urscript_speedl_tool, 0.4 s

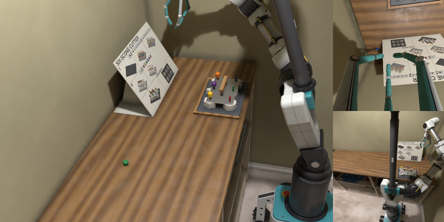R -16 797 1779, -20 98 4, -78 -13 -61, 33, tips 0 -23 199, 20 11 200, -20 12 199. Base. Camera 1074, -4 59 81, 100 7 0

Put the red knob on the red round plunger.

speedl(in_tool([-0.184, -0.041, 0.133, -0.05, -0.02, -0.47]), a=5)
rq_move(207)
set_thumb([0.000, 0.000, 0.000])
set_index([0.000, 0.000, 0.000])
set_middle([0.000, 0.000, 0.000])
set_base([0.000, 0.000, 0.000])
